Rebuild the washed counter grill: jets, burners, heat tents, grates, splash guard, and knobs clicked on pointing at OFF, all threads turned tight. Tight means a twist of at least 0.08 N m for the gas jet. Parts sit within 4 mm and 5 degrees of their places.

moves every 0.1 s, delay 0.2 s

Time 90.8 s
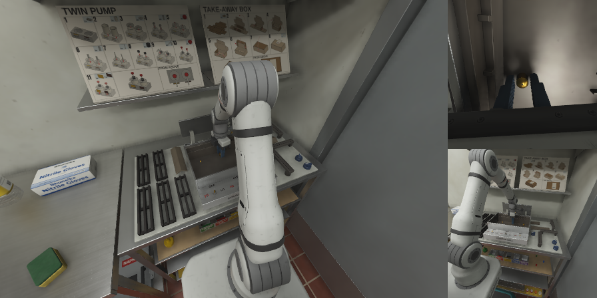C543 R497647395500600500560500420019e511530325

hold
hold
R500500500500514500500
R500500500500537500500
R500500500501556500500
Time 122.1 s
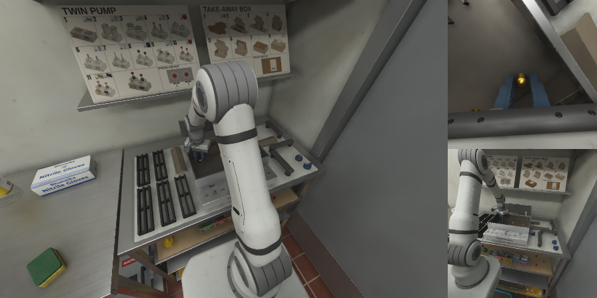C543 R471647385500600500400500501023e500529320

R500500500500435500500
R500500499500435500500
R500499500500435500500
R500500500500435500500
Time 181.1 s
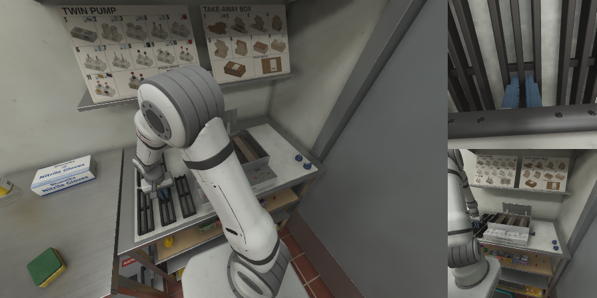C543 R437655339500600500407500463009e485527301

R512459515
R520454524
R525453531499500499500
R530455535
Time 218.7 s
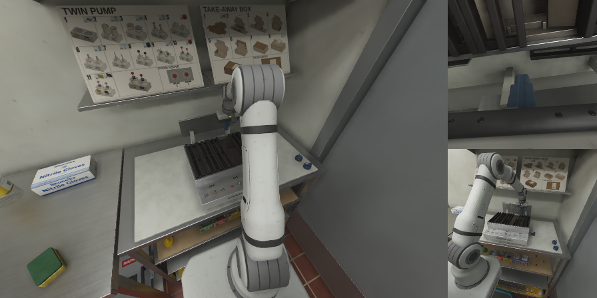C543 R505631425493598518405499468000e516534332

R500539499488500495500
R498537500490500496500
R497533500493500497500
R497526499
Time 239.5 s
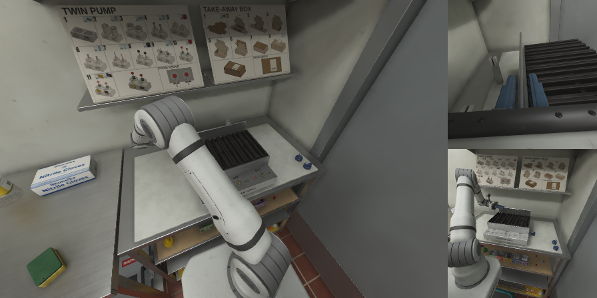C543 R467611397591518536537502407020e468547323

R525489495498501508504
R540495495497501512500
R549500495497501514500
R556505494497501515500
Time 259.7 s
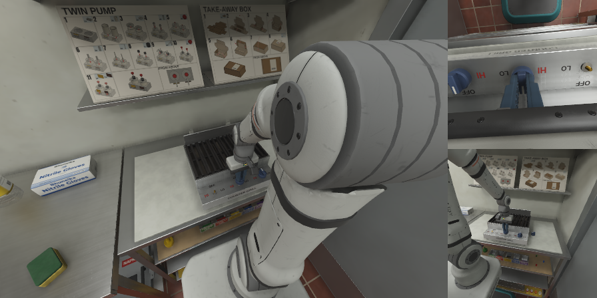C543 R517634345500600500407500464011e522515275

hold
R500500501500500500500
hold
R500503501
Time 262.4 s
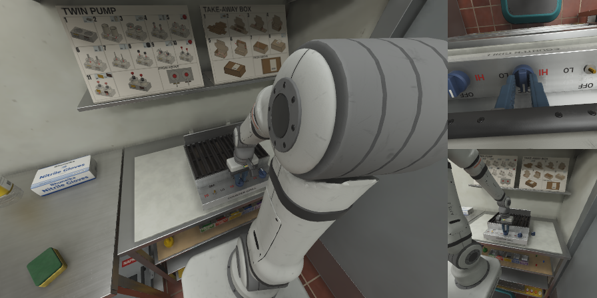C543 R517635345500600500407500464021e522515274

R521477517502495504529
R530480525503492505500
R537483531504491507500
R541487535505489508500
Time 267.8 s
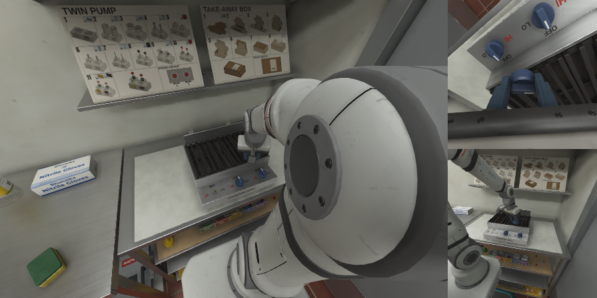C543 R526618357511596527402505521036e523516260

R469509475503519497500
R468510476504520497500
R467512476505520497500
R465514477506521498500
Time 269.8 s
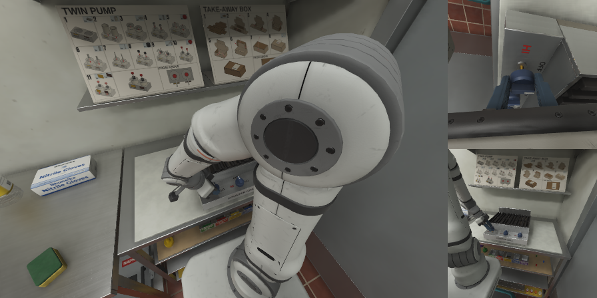C543 R492635335540587530439500579036e516515278

hold
hold
R499504500
R500503500
R501502501
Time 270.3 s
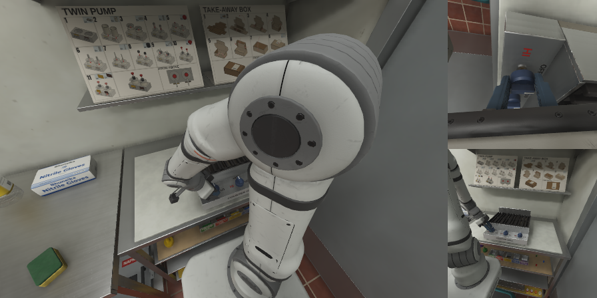C543 R492636335540586530439500579036e514515279

R502502501
R501502502
R500502503
R498502502
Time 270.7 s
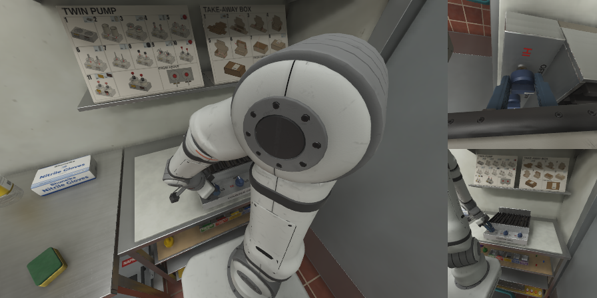C543 R492636335539587530439500579036e515515279

R497502501
R497502499
R498502498
R499502497
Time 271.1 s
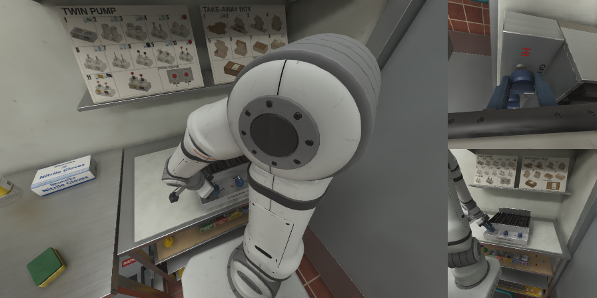C543 R491636335540586530439501579036e514516279

R501502496
R503502497
R504500500
R503500502
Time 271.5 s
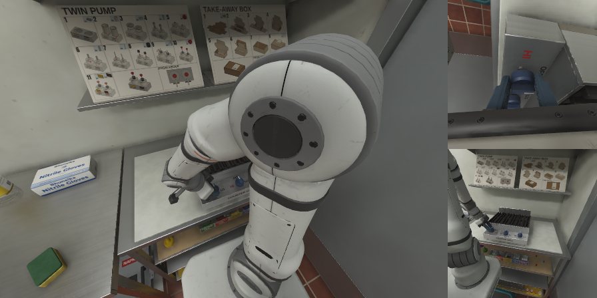C543 R492637334539587530439500579036e515515278

R503501502
R502501502
R501502501
R500502501
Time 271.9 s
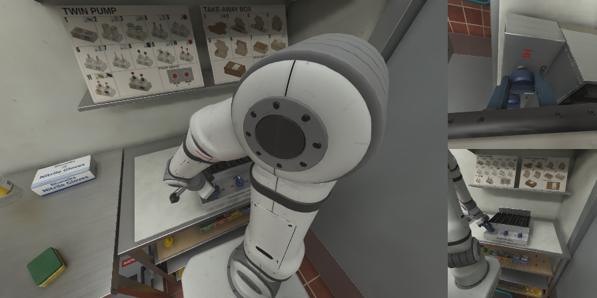C543 R492637335539587530439500579036e515515279

R500503501
hold
hold
hold
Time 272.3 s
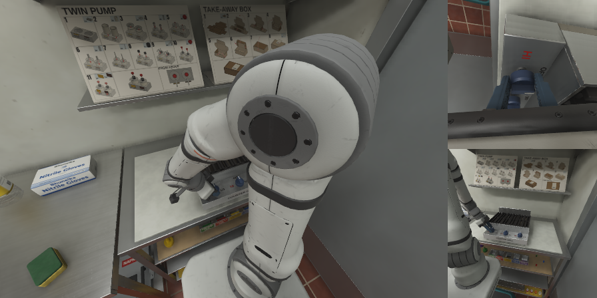C543 R492637335539587530439501579036e514516280

R501505501
R501510500
R500513501
R500513501
hold
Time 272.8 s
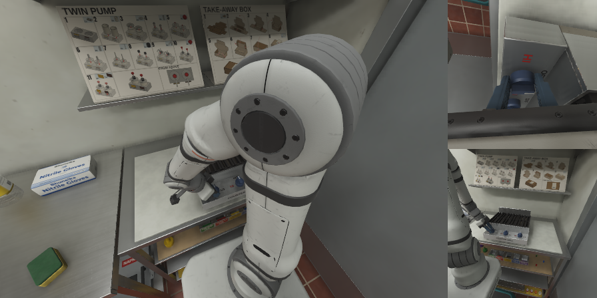C543 R491639335540586531439500579036e512516281

hold
R501504501
R501499501
R501496501
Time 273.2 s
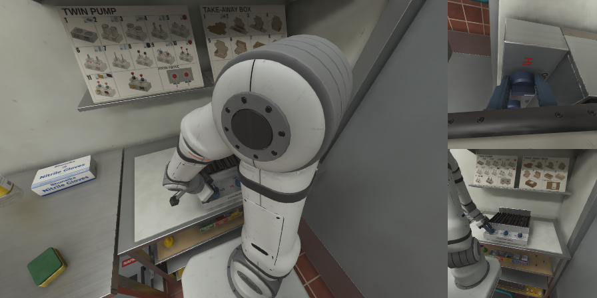C543 R491640335541586530439501579036e511516282

R501494501
hold
R501493501
hold
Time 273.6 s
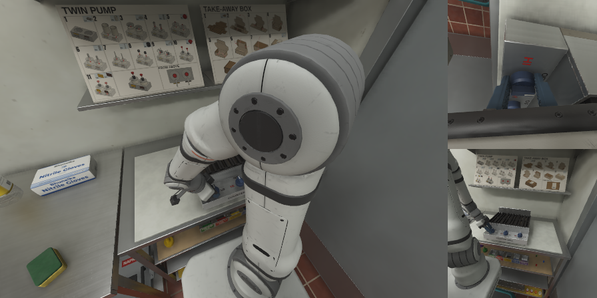C543 R492640335539587529439501579036e513516281

hold
R501493501501500499510
R501493501501500499508
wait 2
R499495500
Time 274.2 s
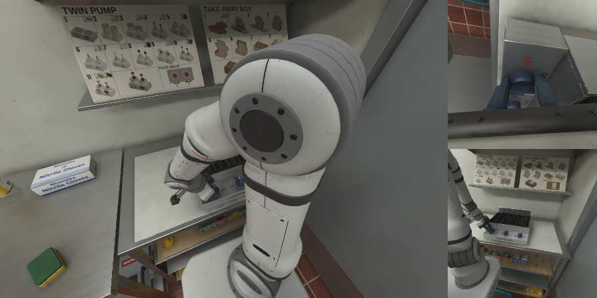C543 R492639335539587529439501579041e513516280

R498485499
R497473496498500503500
R497465495494500507500
R497461496489500513506
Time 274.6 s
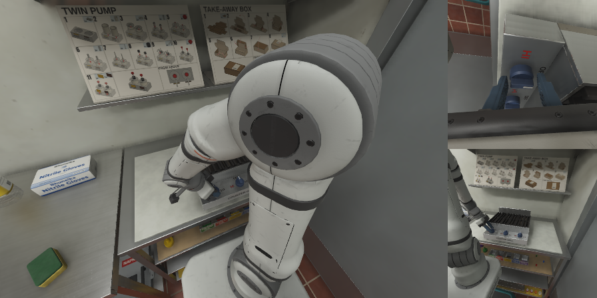C543 R491634335539587530439501579044e518515276

R497460497485500517500
R497461498485500519500
R496466499486500518500
R497473499488500515500
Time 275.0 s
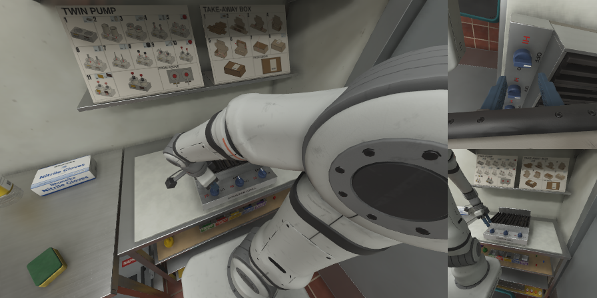C543 R489619333521596516439501579050e530516263

R498480500490500512500
R499488500494500507500
R499494500497500503500
hold
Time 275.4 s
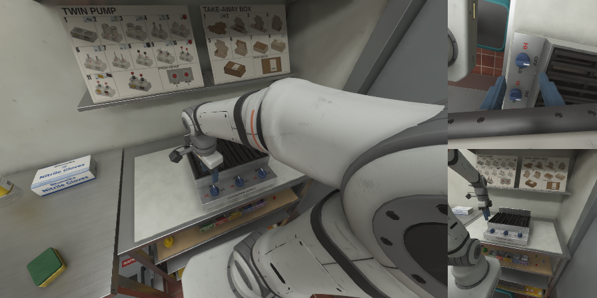C543 R488609333501600501439500579050e531517258

R500500500500500500500
hold
hold
hold
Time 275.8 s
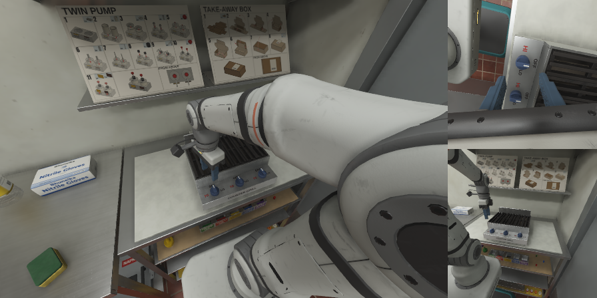C543 R488608333500600500439500579050e531517258

hold
hold
hold
hold
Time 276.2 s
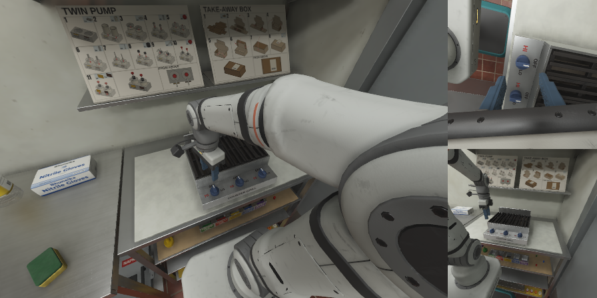C543 R488608333500600500439500579050e531517258

hold
hold
hold
hold
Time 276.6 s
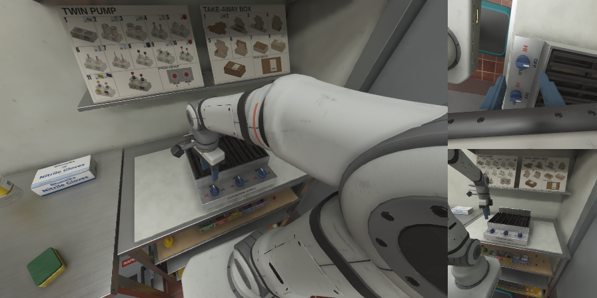C543 R488608333500600500439500579050e531517258

done
